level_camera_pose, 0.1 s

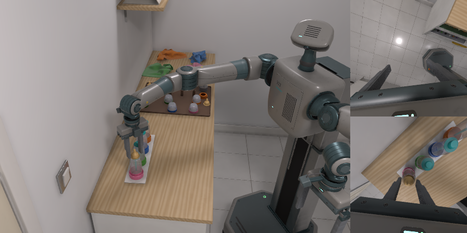R -176 962 1103, 0 100 0, 81 0 58, 51. L 434 819 624, 0 100 0, -35 0 94, 128. Base. Camera 1111, 0 57 82, 100 -1 0
R456740526500600500581500558051 L609705406500600500465500594128 B500500500

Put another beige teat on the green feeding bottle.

hold
